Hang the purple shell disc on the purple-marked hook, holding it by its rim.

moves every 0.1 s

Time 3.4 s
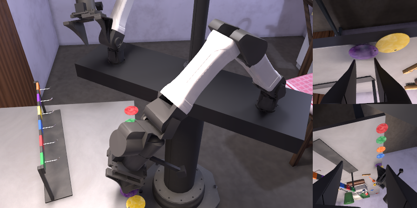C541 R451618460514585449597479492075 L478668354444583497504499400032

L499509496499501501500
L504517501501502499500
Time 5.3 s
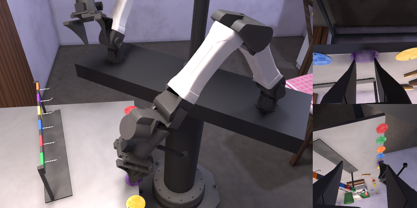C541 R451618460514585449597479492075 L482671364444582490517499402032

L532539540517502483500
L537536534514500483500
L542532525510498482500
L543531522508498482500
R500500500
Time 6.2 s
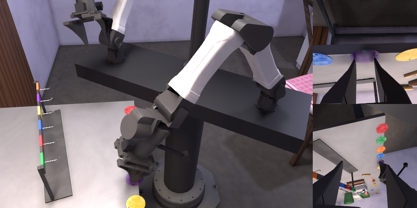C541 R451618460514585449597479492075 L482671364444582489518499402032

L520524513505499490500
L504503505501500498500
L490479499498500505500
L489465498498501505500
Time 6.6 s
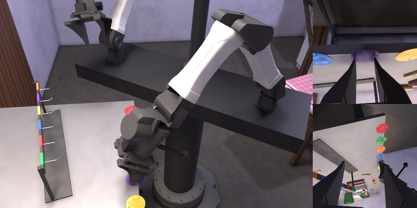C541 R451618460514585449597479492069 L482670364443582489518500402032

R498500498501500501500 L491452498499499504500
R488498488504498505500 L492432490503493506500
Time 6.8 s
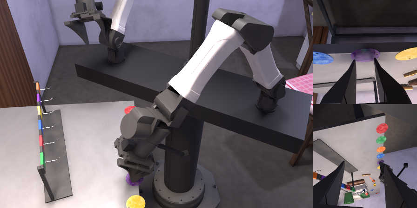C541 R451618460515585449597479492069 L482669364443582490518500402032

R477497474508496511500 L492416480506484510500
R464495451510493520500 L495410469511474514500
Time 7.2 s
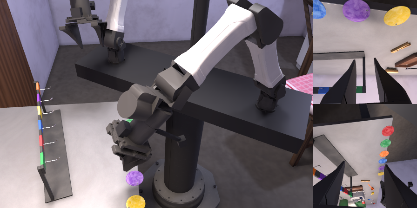C541 R446618451511591460599488500069 L478647356436575483533507406032

R459504408509491535500 L513421464524461518500
R471507407506492537500 L515421470526462520500
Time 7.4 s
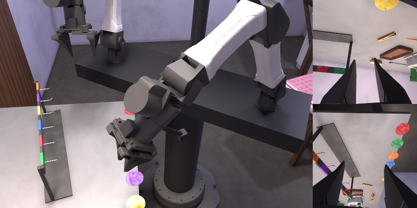C541 R441619438501594467600502507069 L480637348434572477548517414032

R483509409503492537500 L517418475527462522500
R496512410501492536500 L519411477527463524500
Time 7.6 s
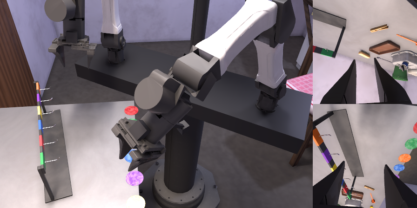C541 R439621425488595470598517515069 L483628343432569473561531427032

R507516412498492535500 L522406478526463526500
R518518415496493534500 L525406481525466526500
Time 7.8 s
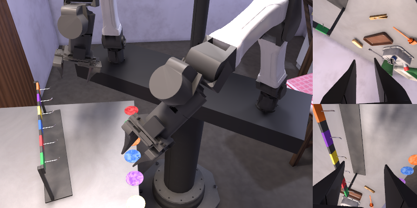C541 R441624412476593471593531521069 L485617338430564468568545442032

R527520418494493533500 L526412486523469525500
R536522423492493532500 L523425493521475521500
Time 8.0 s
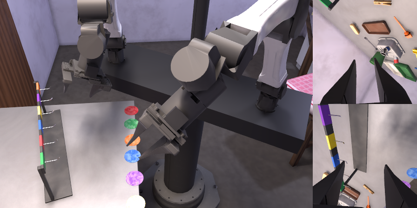C541 R445629401465588469586543527069 L489605334429559462570557457032

R543525429490493531500 L518443499517481517500
R549527438489493530500 L511468503514487511500
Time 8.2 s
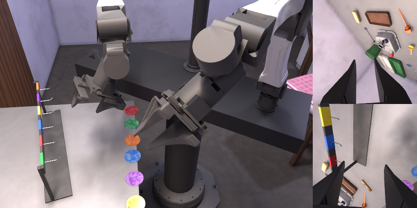C541 R452633390455582465578555531069 L492596332428555458568566469032

R555529446488493529500 L505491504510493505500
R561530454486492528500 L501500504
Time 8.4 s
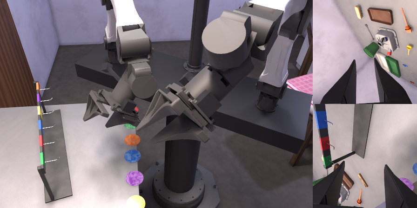C541 R461639383447575460568565533069 L493594332428555457567570476032

R565531460484492526500
R565531469484493524500 L501502504
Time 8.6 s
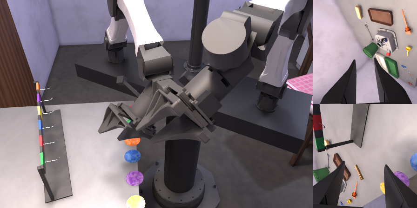C541 R471644377442566453558574534069 L493594332428555457567571478032

R560529476484494522500
R549523483485495518500
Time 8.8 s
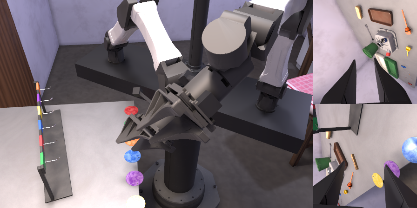C541 R479649374439560448550580533069 L493594332428555457567571478032

R536516489487497514500 L501502504503500500500
R521507492489499510500
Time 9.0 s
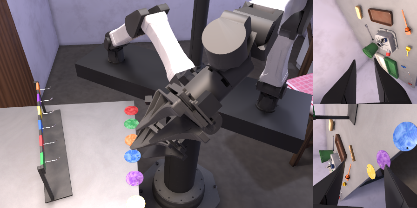C541 R488654373436551442541586530069 L493594332428555457567571478032

hold
hold
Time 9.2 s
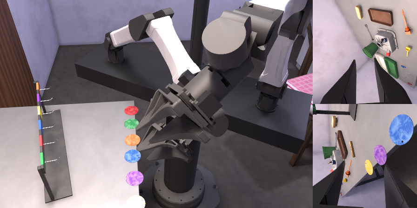C541 R491655372435547440538588529069 L493594332428555457567571478032

R500497495
R499500495
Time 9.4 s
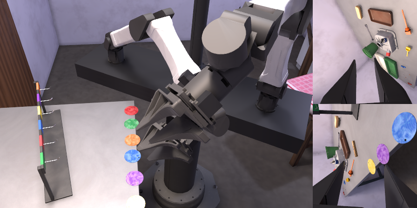C541 R491654372434545439537589526069 L493594332428555457567571478032

R497506493498501502500
R494513489499502503500
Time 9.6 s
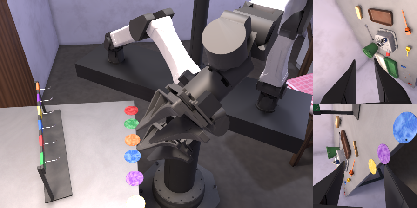C541 R491654372434544439537589525069 L493594332428555457567571478032

R493522485500502504500
R491531483
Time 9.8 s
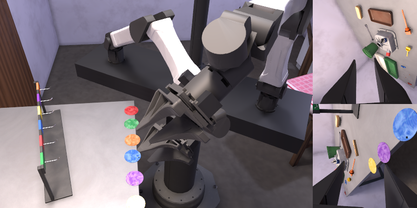C541 R491655370434544439537590524069 L493594332428555457567571478032

R489536483
R488536484502501502500
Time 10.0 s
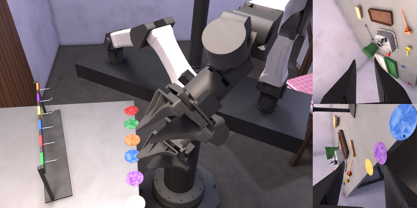C541 R490660368433543440536590525069 L493594332428555457567571478032

R489528484
R490517485
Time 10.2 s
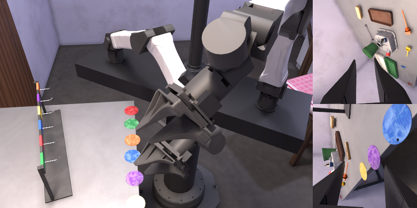C541 R489664367432543441535590526069 L493594332428555457567571478032

R493509487
hold
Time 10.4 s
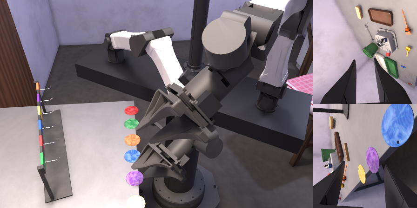C541 R487666365431543441535590525069 L493594332428555457567571478032

R499505493500499499500
hold
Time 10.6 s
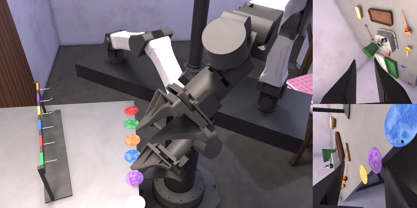C541 R486665364432543441535590525069 L493594332428555457567571478032

R500507496
R500507496501499499460
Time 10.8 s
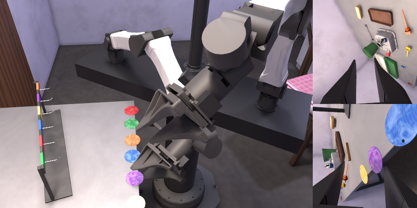C541 R486665364432543441535590525069 L493594332428555457567571478032

R500507497501499499460
R500507497501499499460
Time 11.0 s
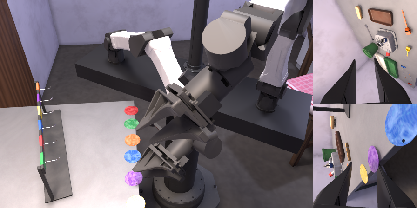C541 R487665364432543441535590525032 L493594332428555457567571478032

R500507497501499499460
R499507497501499499473
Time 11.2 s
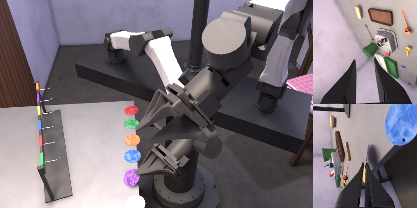C541 R487665364432543440535590525000 L493594332428555457567571478032

hold
hold
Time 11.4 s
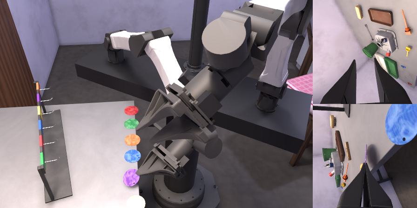C541 R487665363432543440535590525000 L493594332428555457567571478032

hold
hold
R499486508500500501500
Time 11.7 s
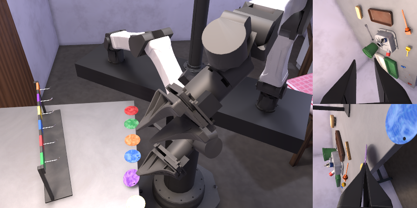C541 R487665363432543440535590524000 L493594332428555457567571478032

R498464518498501502500
R498440531
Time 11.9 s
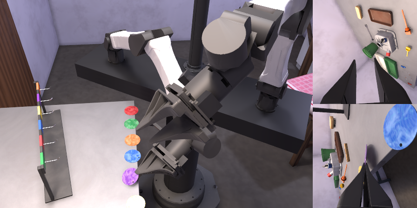C541 R486665366432543441534590527000 L493594332428555457567571478032

R497415539
R496402540495502496500
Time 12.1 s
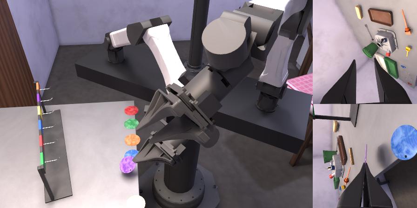C541 R485656371431544442534590528000 L493594332428555457567571478032

R489403542498502491500
R469417541504504488500
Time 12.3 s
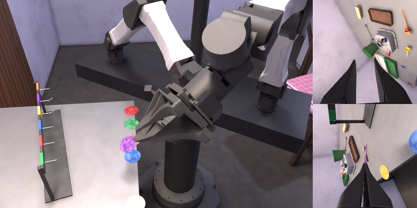C541 R485639376433544440538590523000 L493594332428555457567571478032

R448436541511505484500
R434455540516506480500
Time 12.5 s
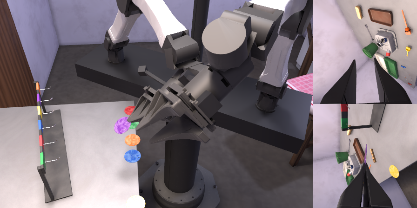C541 R481630380435547441542588523000 L493594332428555457567571478032

R422467540518508475500
R421474541517508471500
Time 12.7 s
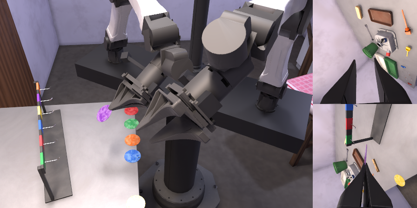C541 R465622385438559449555580525000 L493594332428555457567571478032

R426478544516506467500 L499502505
R434481549514505463500 L489502512501503501500
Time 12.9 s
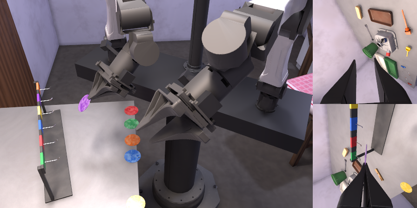C541 R452618390444570455567570524000 L493594332428555458567571478032

R440483552511504460500 L477503523500507502500
R448487558508504456500 L462506541500512502500
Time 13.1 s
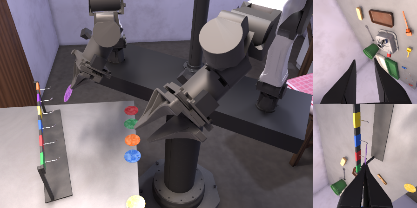C541 R443615395451577459577560522000 L492594333427555458567571477032

R458490563504503453500 L450509558500516501500
R471493564500503451500 L445509569500519501500
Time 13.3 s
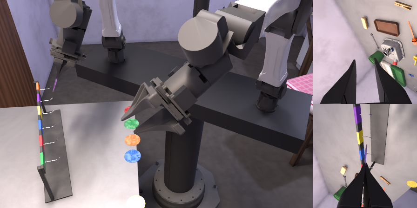C541 R432612403464585462588545517000 L486596340425555464565571473032

R484496562495502450500 L446509573500519501500
R497499554489502451500 L451511574500518501500
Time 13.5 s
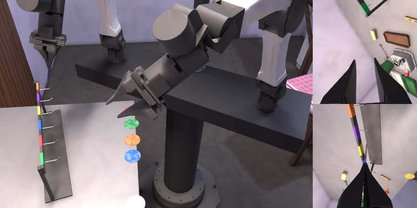C541 R423611414484591461597521509000 L475597355420555475561571465032

R508503544483502453500 L456515575501518501500
R519507531479502455500 L460517578501518500500
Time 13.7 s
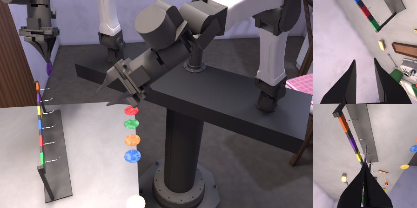C541 R421611421496590457600506505000 L470599363419555481558571461032

R527510518477503459500 L463516581501518500500
R528511502477502467500 L466515583501518501500
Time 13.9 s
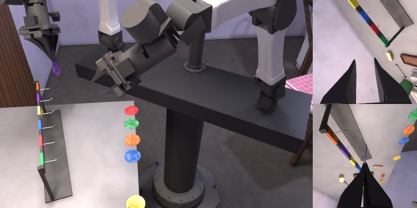C541 R424615427515585449598482500000 L464601379418556491553571454032

R524510490479501476500 L470515583501517501500
R517504484482501485500 L475517579501516500500
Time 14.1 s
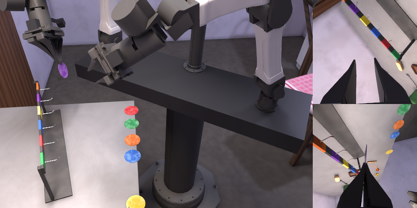C541 R428618428524578443596470500000 L459603392417556500548572449032

L481516572501514500500
R504494488490500496500 L485514558501511500500
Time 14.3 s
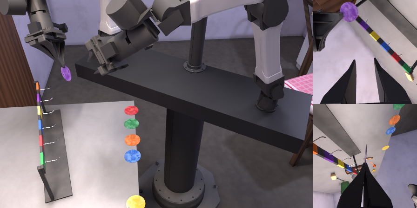C541 R429619426527575440594467502000 L457604401417556506545572446032

R501492492 L489514542501508500500
L493511523500504499500
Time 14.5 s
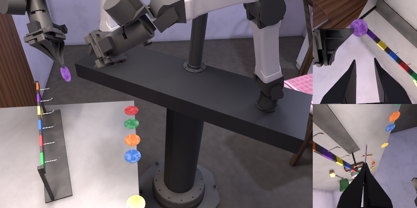C541 R429618425528573437594466503000 L456605411418555512540572443032

L495508508
hold
